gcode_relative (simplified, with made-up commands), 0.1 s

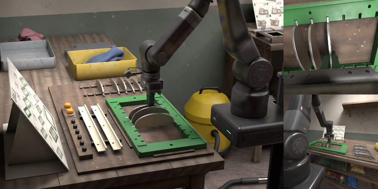R 462 -41 919, 0 0 -100, 0 -100 0, 5. Base. Camera 968 1551 1625, -26 -89 -36, -96 28 0

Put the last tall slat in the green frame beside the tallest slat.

G91 G1 X0.0 Y0.0 Z0.0 A0.0 B0.2 C0.0 S15.4
